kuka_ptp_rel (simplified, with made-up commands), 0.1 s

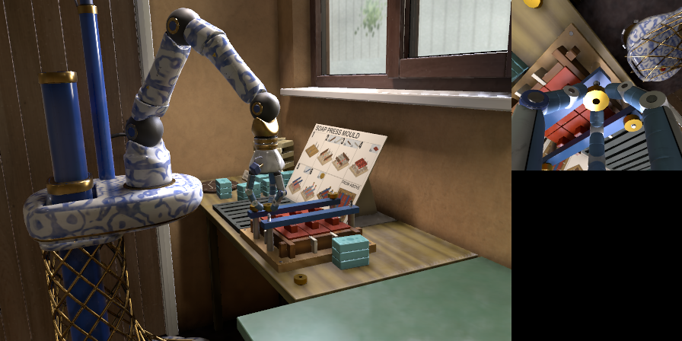R joints 52 27 -2 110 1 43 -165, 316 -349 133, 0 0 -100, -34 94 0, 26, tips 0 -21 145, 17 10 146, -19 11 146. Torso joints 542. Base. Camera -92 -1375 468, 34 92 -21, 93 -35 -4

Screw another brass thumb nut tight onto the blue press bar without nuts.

PTP_REL {A1 0.03, A2 0.16, A3 0.02, A4 0.09, A5 0.00, A6 -0.26, A7 -0.01}
GRIP(11.1)
